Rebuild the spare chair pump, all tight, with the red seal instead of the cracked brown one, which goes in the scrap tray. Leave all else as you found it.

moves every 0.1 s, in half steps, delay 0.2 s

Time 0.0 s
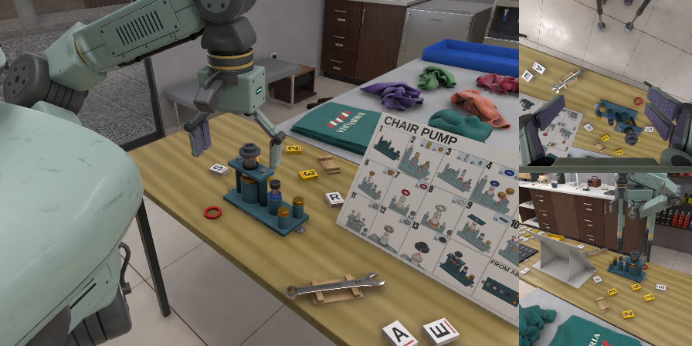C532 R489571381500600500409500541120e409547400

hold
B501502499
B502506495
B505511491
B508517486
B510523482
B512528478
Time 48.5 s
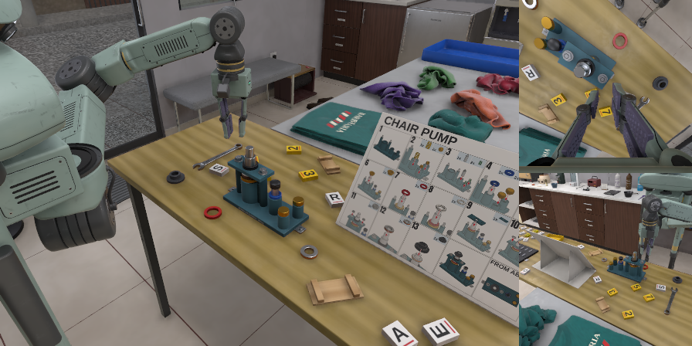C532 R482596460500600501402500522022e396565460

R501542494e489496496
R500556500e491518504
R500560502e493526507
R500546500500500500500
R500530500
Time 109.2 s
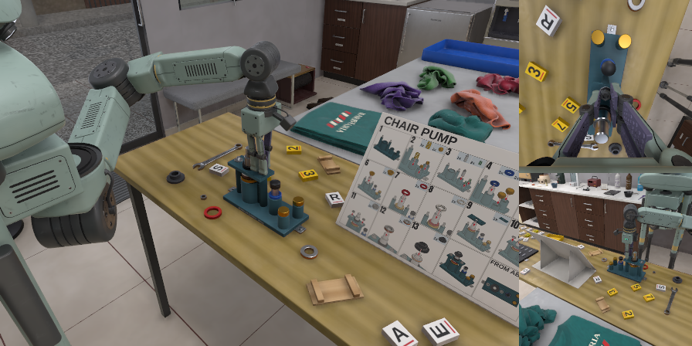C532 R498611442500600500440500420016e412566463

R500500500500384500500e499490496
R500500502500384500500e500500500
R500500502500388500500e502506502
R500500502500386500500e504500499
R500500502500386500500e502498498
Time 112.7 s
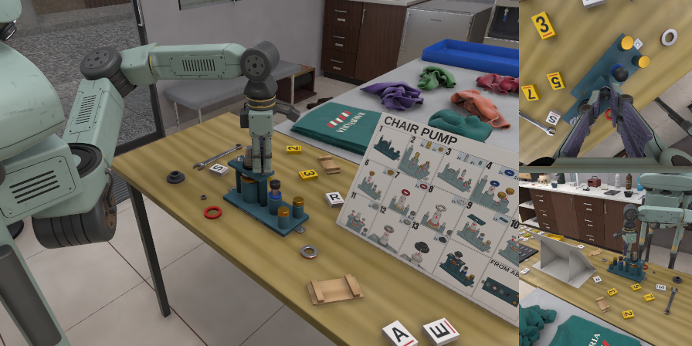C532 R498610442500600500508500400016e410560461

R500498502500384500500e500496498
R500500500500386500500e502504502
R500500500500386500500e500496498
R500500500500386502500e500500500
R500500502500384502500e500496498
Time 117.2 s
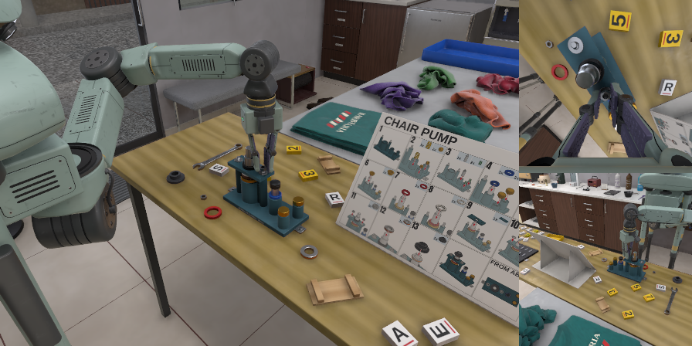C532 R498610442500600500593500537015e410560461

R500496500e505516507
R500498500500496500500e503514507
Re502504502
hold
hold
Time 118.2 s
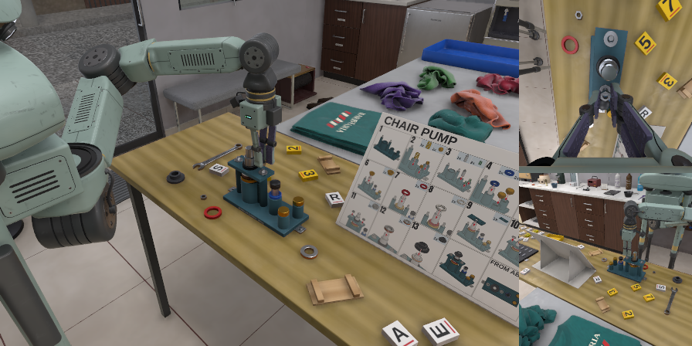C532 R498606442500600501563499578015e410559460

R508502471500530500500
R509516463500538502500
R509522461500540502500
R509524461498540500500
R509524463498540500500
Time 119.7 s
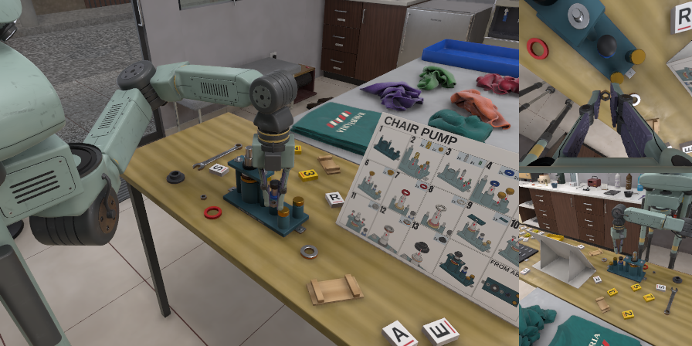C532 R505618416500600500600500492015e428569464

R509528465500538500500
R506530467500540500500
R506532471500540500500
R505534472500538500500
R506536479500536498500
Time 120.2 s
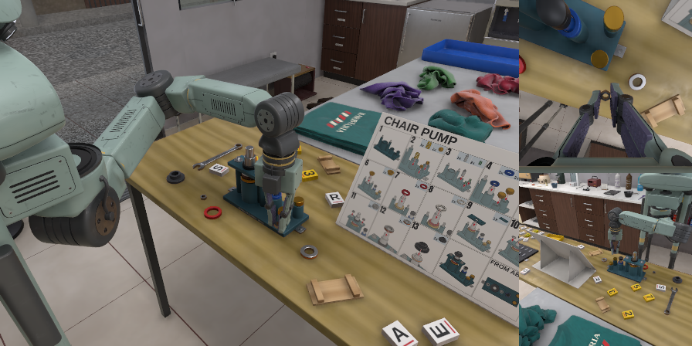C532 R507626406500600500590500457015e437575464

R505538485498534500500
R502540490498522500500
R501540496500510500500
R500532500
R500522502500500500510
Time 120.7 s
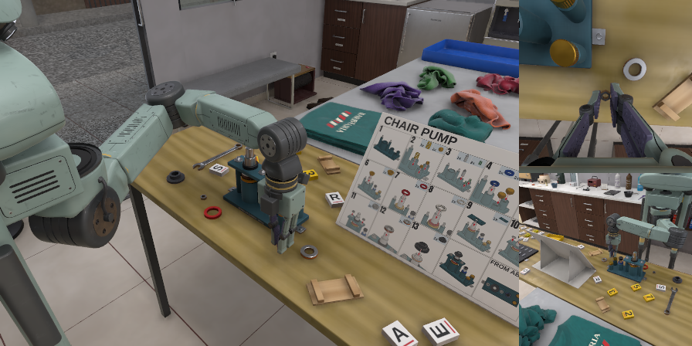C532 R508636402500600500575500434015e442581464

R500512500
R500504500
hold
hold
hold
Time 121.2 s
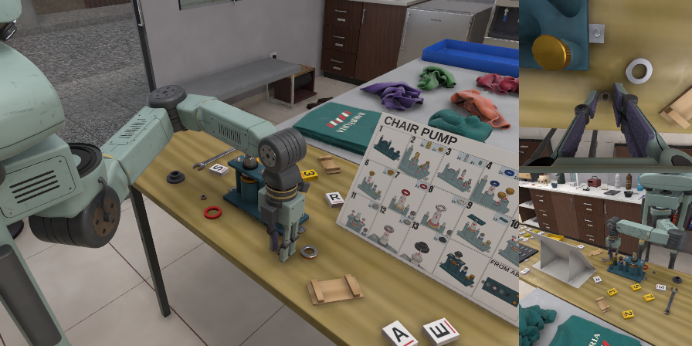C532 R508640402500600500575500433026e442583464

R500488500
R500474500e500496500
R500466502500504500500
R500462502500508500500
R497458507500520500500
R493454515500530500500
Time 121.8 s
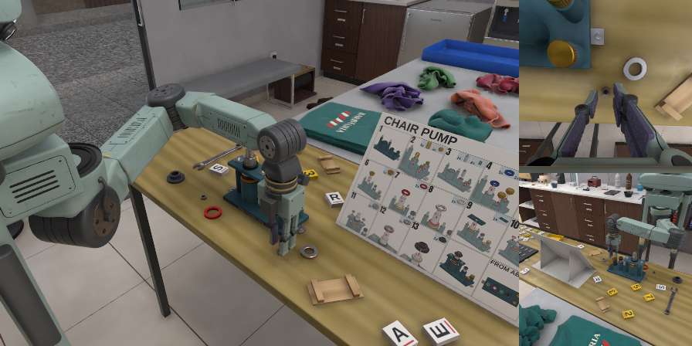C532 R508635402500600500573500432026e442582464

R491454525500536500500
R491456529500536500539e471476503
R487460534500536500500e461462501
R487462536500536500500e457462500
R486464540500538500500e461476501
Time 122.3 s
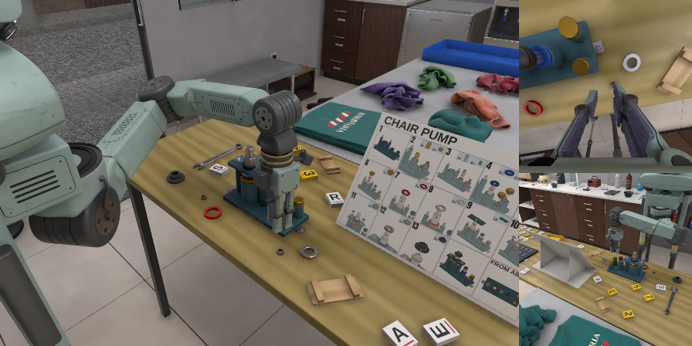C532 R506623408500600500551500414028e438578464

R486466540500538500500e464480499
R486468542500538500500e460476499
R484468542502538500500e464482499
R484468544502538500500e464482497
R484470542500536500500e464480495
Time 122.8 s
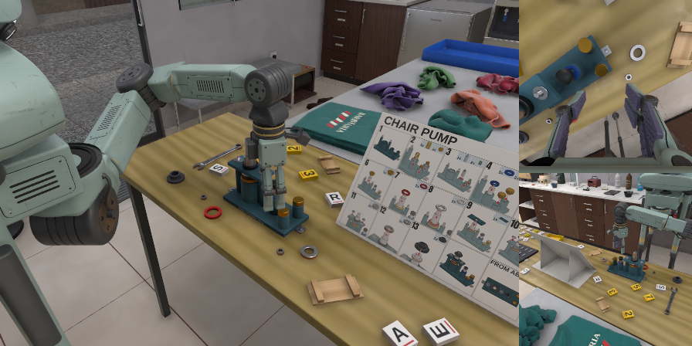C532 R502614418500600500519500402065e427571464

R484470542500536500500e468490498
R486468544500538500500e478500500
R483470546500538500500e474496497
R484470544502538500500e469484494
R484470544502538500500e472486495
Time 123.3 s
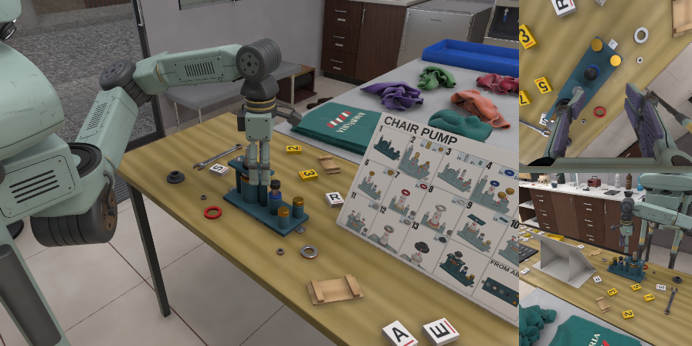C532 R498605430500600499485499401065e418568464

R486472542500536500500e477486494
R485472546500538500500e473482491
R484474544502536500500e477488494
R483478546502536500500e479490494
R484486544500536500500e477490494
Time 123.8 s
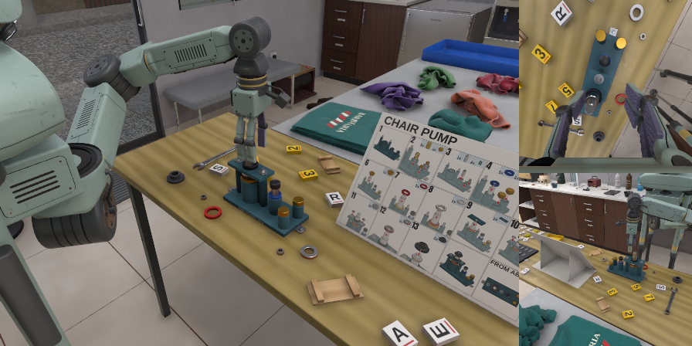C532 R494597442500600500452500412065e410564463

R488504532500530500500e482498497
R494522519500524500500
R499546508502514500500
R500560502
R500568500500500500500e484508501
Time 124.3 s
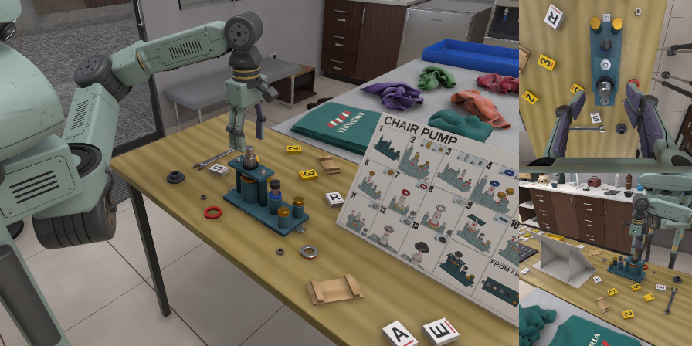C532 R491598450500600500431500428065e405564462

R500568500e482498497
R498550500
R500530500
R500512500
hold
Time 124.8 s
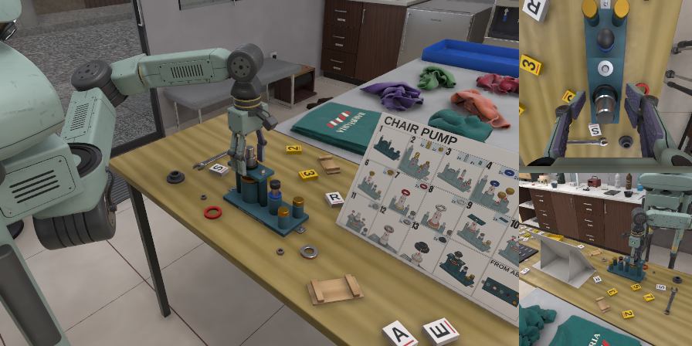C532 R490614450500600500430500429065e402568463

hold
R500500500500500500478
hold
hold
hold
hold
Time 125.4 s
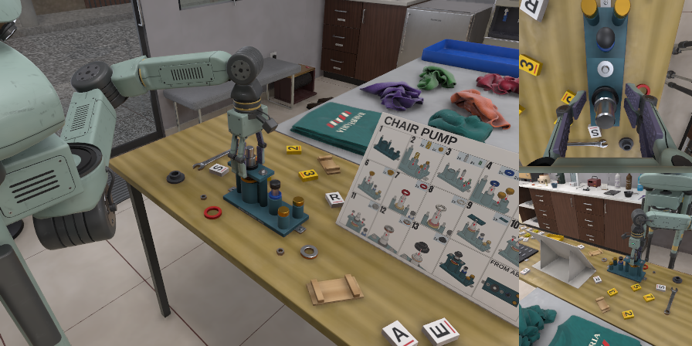C532 R490615450500600500430500429060e402569463

hold
hold
hold
hold
hold
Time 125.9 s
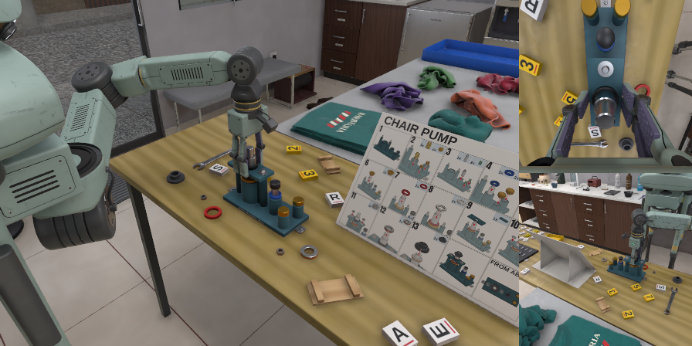C532 R490615450500600500430500429051e402569463

R500492500
R500484500
R500472500
R500464500
R500460500
R500458500
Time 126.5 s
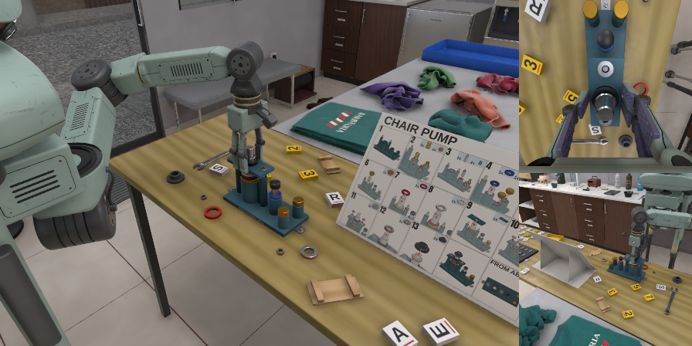C532 R490611450500600500430500429051e402567463

R500460500
R500462500
R500462500
R500464498
R499466496
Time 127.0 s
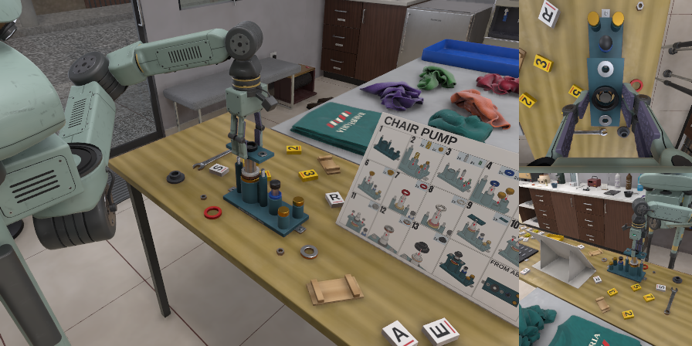C532 R490601450500600500430500429051e403563461

R498472487
R497478475
R495488460
R493502450
R494514448
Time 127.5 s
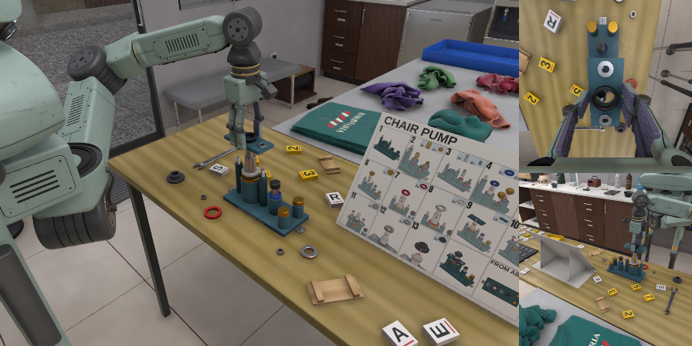C532 R490594446500600500430500429051e404559460

R494524448
R493532450
R494538454
R496542458
R495544462
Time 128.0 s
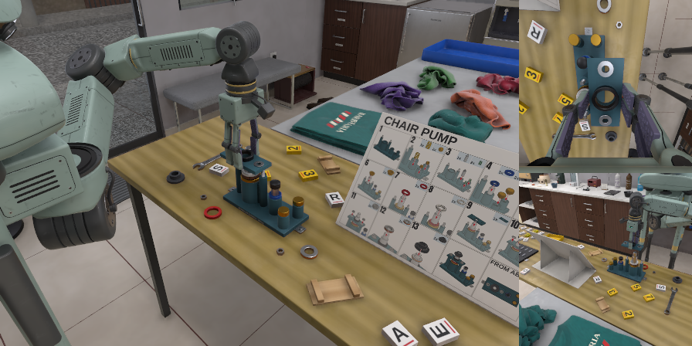C532 R488600433500600500430500429051e404558459

R496546465
R496550467
R496550469
R495550473
R497550475
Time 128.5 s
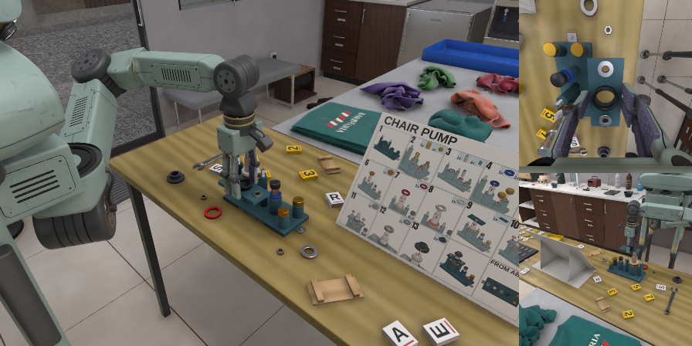C532 R487612424500600500430500429051e405561461

R498554479
R499556484
R498556487
R498554491
R499548496
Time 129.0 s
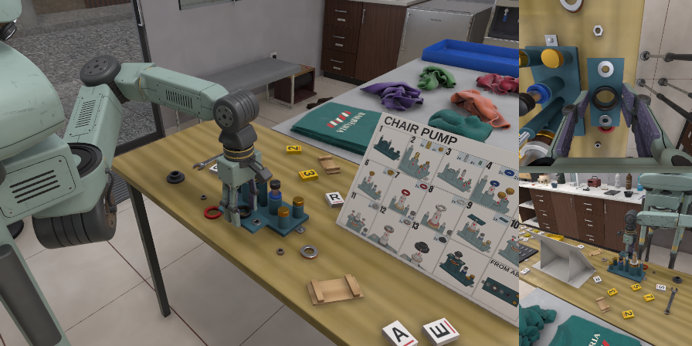C532 R486629417500600500430500429051e408565463

R500542500
R500528500
R500516500500500500513
R500506500
hold
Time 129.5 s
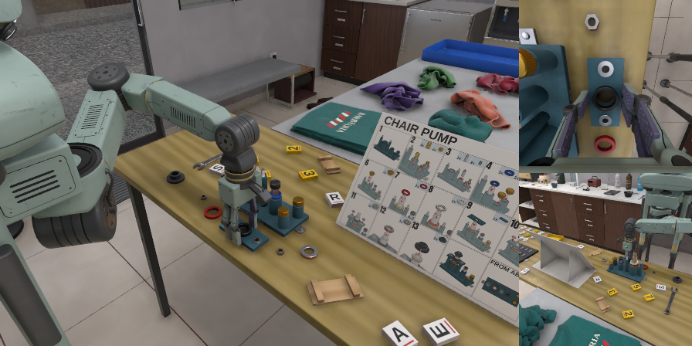C532 R486640417500600500430500429051e410570464

hold
hold
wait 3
R500490500
R500474500
R500452502
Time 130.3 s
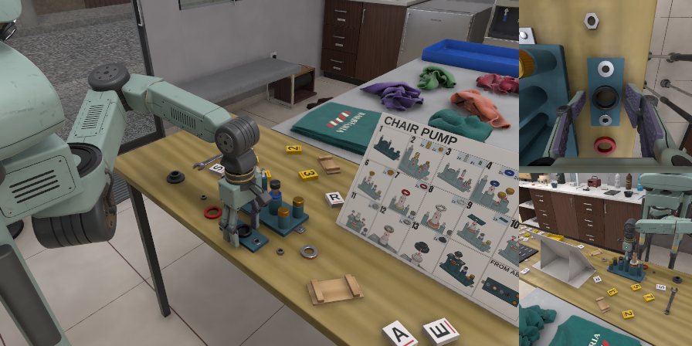C532 R486640417500600500430500429064e410570464

R501436506
R503420519
R504412531500500500495
R506410546
R506414554
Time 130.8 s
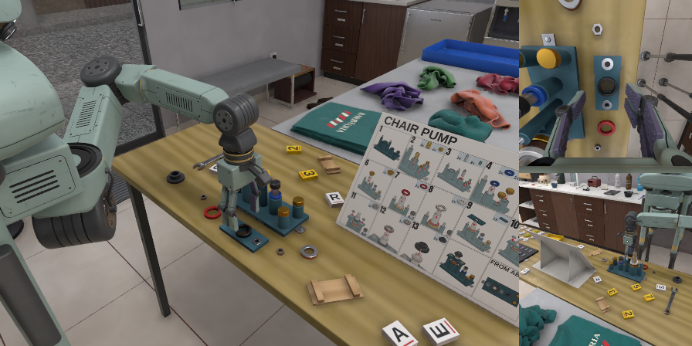C532 R487627419500600500430500429064e407565463

R507418562
R507422569
R509426573
R510436575
R509460569
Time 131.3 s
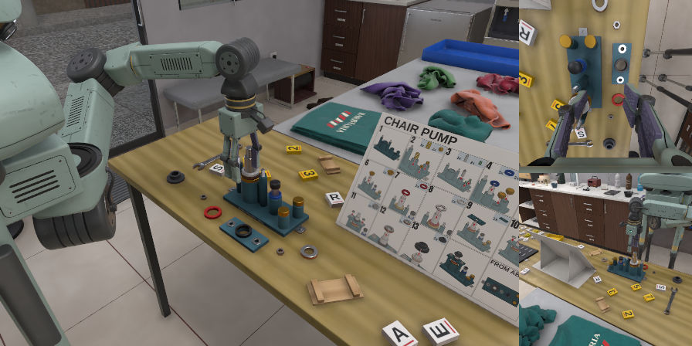C532 R488604433500600500430500429059e403560460

R507488558
R505516538
R505536519
R503556507
R500570502
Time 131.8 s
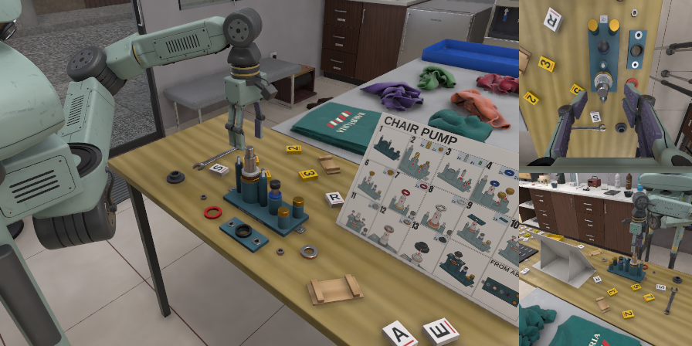C532 R490596449500600499430500429059e404560460

R500572500
R500566500
R500546500
R500526500
R500512500
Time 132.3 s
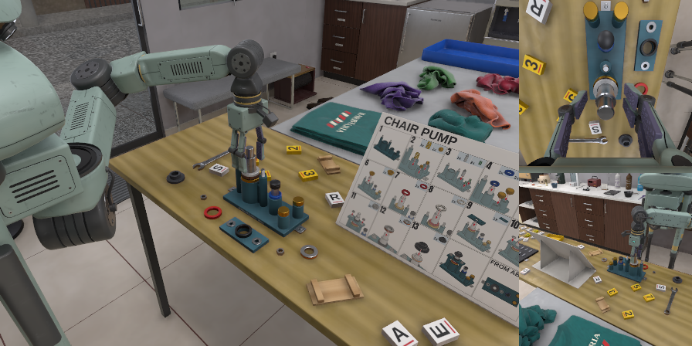C532 R491613450500600500430500429059e402568463

hold
hold
R498498500500500500477
hold
R500500500
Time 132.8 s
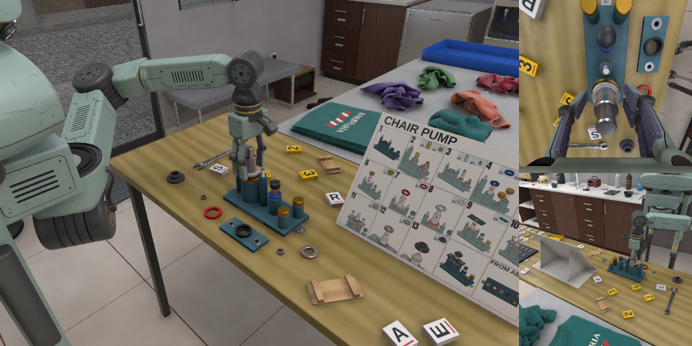C532 R491617450500600500430500429059e402569463

hold
hold
hold
hold
R500500500500500500490
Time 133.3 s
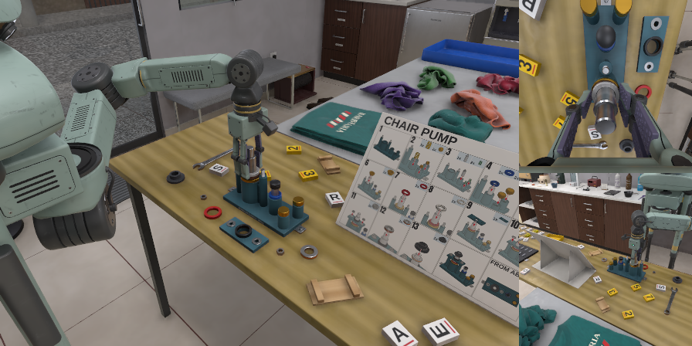C532 R490617450500600500430500429044e402569463

hold
hold
hold
hold
R500488500
R500472500
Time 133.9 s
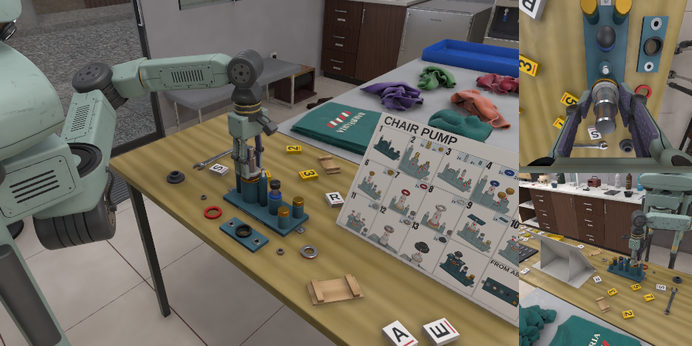C532 R490617450500600500430500429044e402569463

R500456500
R500444500
R500438500
R500438498
R498440500
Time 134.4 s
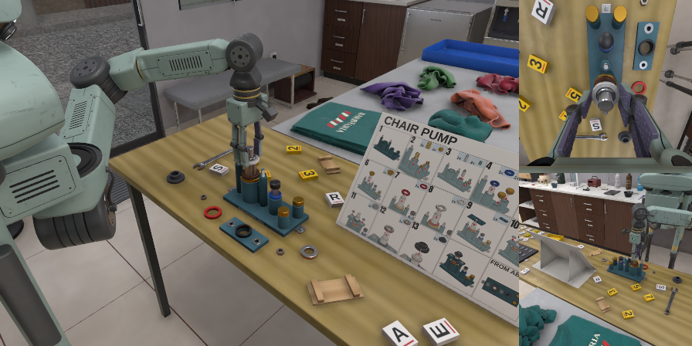C532 R490606450500600500430500428044e402566462

R491446502
R476472510
R461498515
R441528521
R426546527
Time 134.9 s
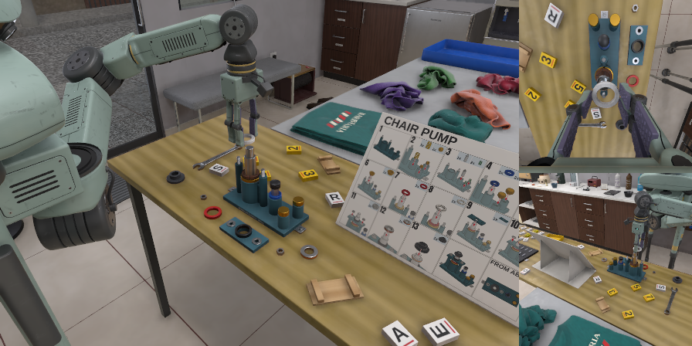C532 R487594451500600500430500429044e402560460

R417560531e409540485
R417564531e404518468
R415566529e407518462
R417566529e417536466
R419572530
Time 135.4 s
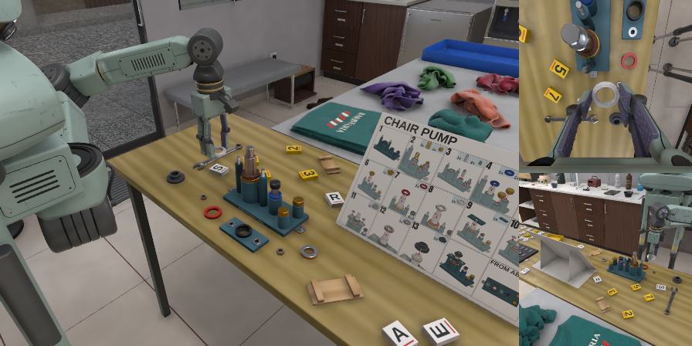C532 R469606458501600500430500429044e381568456

R426576527
R439578521
R456578516
R476574510
R489562502
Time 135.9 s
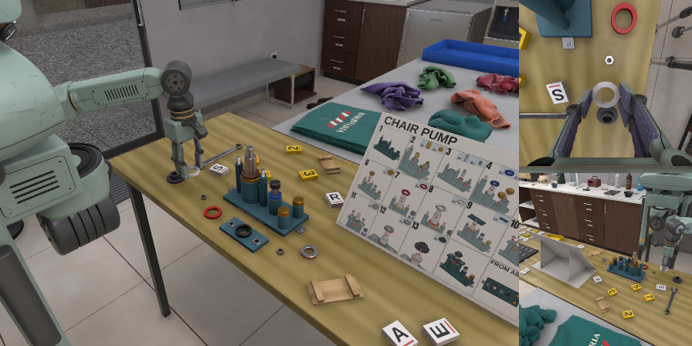C532 R449626465501600500430500429044e361580447

R498542500
R500524500500500500515
hold
R500502500
hold
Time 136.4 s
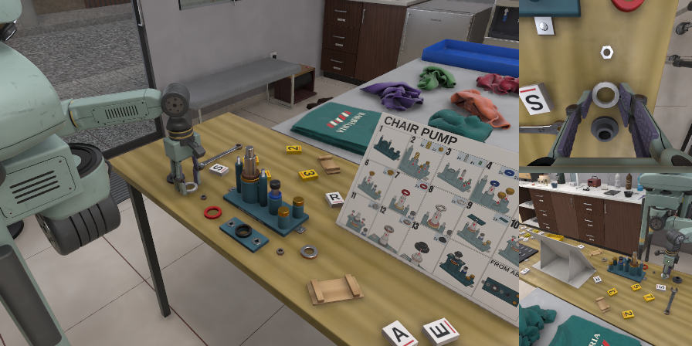C532 R446640466500600500430500429046e358588446

hold
hold
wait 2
R500488500
R500472500
R502444500
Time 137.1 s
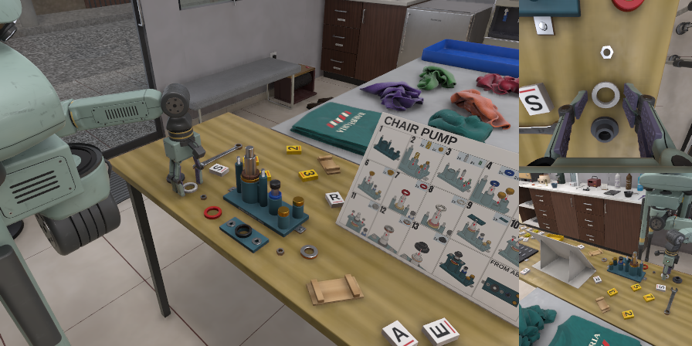C532 R446640466500600500430500429059e358588446

R506422499
R513408496e517426497
R521400496e523408494
R529396495e533416498
R534398494e540438505
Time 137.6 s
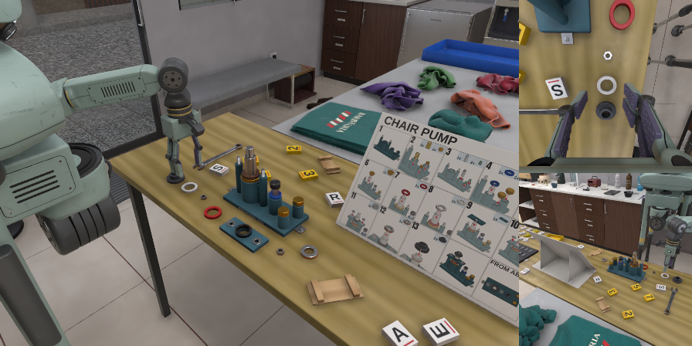C532 R447624466500600500430500429059e360578445

R532406494
R527418495
R519440497
R513462498
R504484499
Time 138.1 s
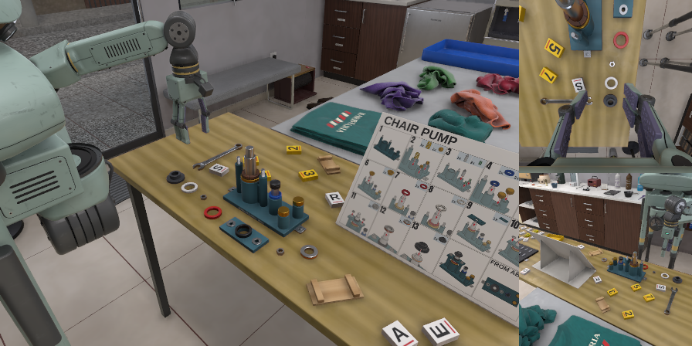C532 R455597464500600500430500429059e369561446

hold
hold
hold
Re501506504
Re505522515
hold
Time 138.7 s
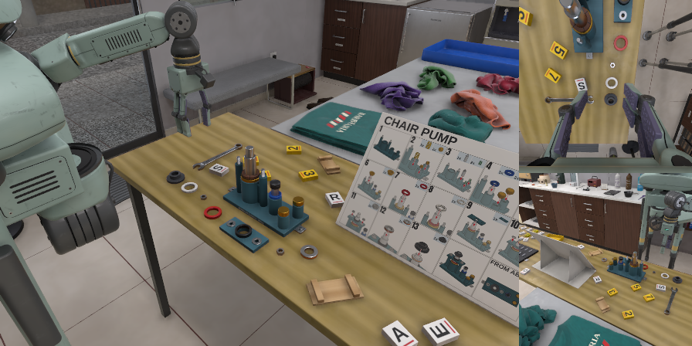C532 R456594464500600500430500429059e371558446

Re504514509
hold
hold
hold
B500499500
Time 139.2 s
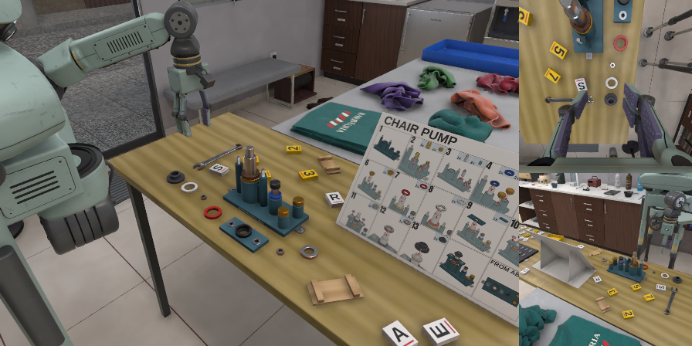C532 R456594464500600500430500429059e372562449

B502494500
B505486500
B509478500
B512471500
R502500500 B514466500
B515462500
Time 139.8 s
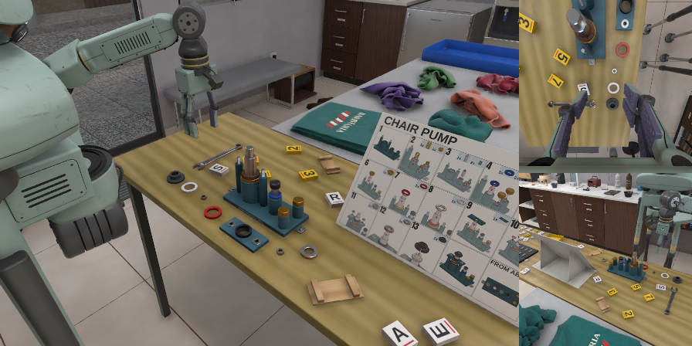C532 R463594461500600500430500429059e377562446

B516461500
B515463500
B514466500
B511472500
B508480500
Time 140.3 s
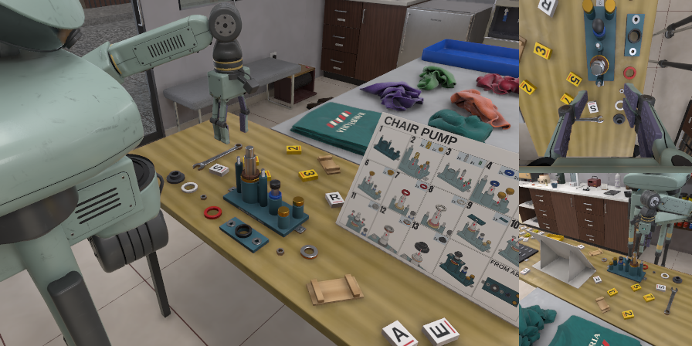C532 R481594454500600500430500429059e397562438

B505488500
hold
hold
hold
hold
